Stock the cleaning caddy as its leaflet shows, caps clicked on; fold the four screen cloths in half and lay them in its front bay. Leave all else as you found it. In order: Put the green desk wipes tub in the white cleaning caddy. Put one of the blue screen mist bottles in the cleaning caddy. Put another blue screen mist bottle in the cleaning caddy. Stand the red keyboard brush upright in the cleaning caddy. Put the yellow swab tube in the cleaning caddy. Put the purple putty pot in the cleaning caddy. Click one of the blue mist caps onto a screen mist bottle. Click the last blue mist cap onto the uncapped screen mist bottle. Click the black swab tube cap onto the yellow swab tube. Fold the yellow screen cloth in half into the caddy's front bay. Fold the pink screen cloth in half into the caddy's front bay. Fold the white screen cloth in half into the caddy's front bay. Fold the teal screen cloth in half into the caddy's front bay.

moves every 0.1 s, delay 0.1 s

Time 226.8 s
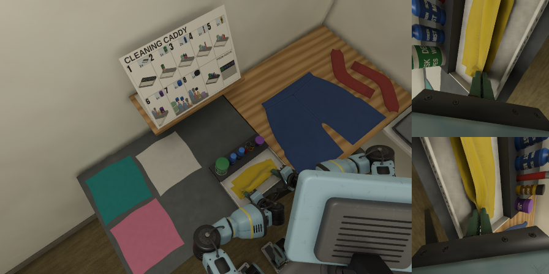C566 R583795334459576550452436559004e678736330 L548795306460577550549564441002e500734251

R500499500 L500499500
R500498500 L500498500
hold
hold
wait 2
R501497498 L501497499499500500500
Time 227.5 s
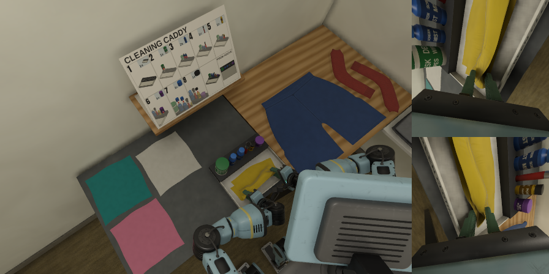C566 R583795335459576550452435559022e678735330 L548795306460577550549564441022e500733251

R503494497499500499500 L503494497
R504491495 L504491495499500499500
R504490493498501499500 L505490493498500499500
R504488494497501498500 L504488494497500498500
R504488495497500497500e499490505 L504488495496500498500
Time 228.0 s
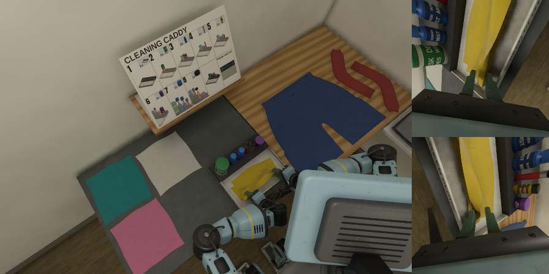C566 R585790332461579548451438561022e679733330 L551790304461579548550561439022e500732251

R504488497495500495500 L503488496494500496500
R503489497493501494500 L502488498493501494500
R502489498492501493500 L500489499492501493500
R500488498491501493500 L500489499492501494500
R500489499492501493500 L500488500492501494500
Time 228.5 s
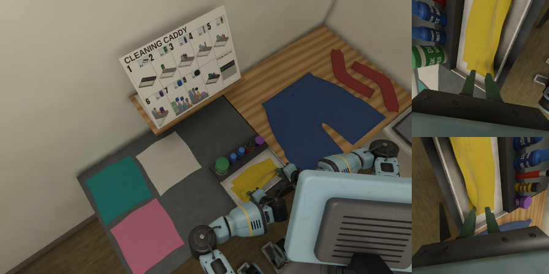C566 R586784330470588538446452569022e676728334 L551784302470588538554548431022e497729251

R500489500492501493500 L498488500492501493500
R499489501492501494500 L496489500492500493500
R497488501492500494500 L495489500492500494500
R497489501492500494500 L494488500492501494500
R497488501492501494500 L494488500492501494500
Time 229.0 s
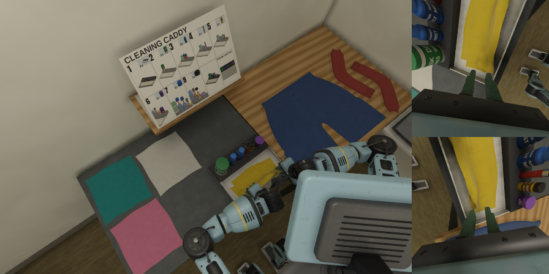C566 R586778330481595524442470575022e670725337 L549777302482595524558530425022e493726249

R498490501493501494500 L494490500493501495500
R498491502494501495500 L495491500493500496500
R498493501496500496500 L496493500495500497500e497493500
R499495501497500498500 L498495500497500497500
R500498501498500499500
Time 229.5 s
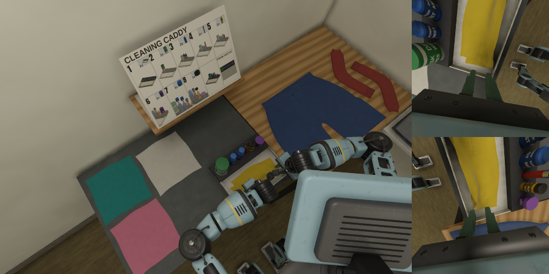C566 R584773331489598514441482578022e666723339 L547773302489598514560518422022e491723248

R500500500
L500500500
R500500500
R500500500500500500503
R501501502500500499500 L499500501500496499500
R501503504499500498506 L499501503501492498505
